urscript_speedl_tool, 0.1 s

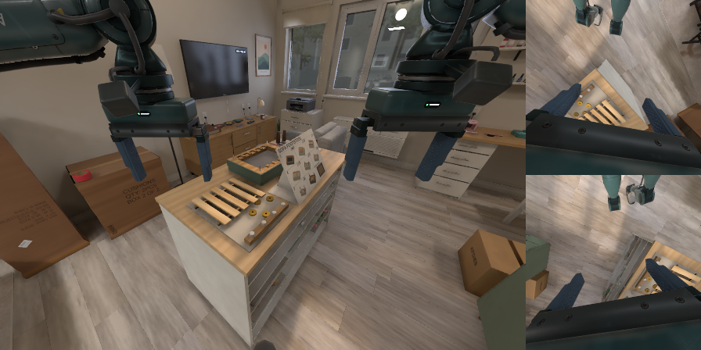R 201 142 245, 0 100 0, -100 0 1, 110. L -158 157 267, 0 100 0, -100 0 1, 110. Base. Camera 583, 0 52 86, 100 0 0

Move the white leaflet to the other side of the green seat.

speedl(in_tool([0.000, 0.000, 0.000, 0.00, 0.00, 0.00]), a=5) # right
rq_move(0) # right
speedl(in_tool([0.000, 0.000, 0.000, 0.00, 0.00, 0.00]), a=5) # left
rq_move(0) # left
set_base([0.046, -0.050, 0.05])
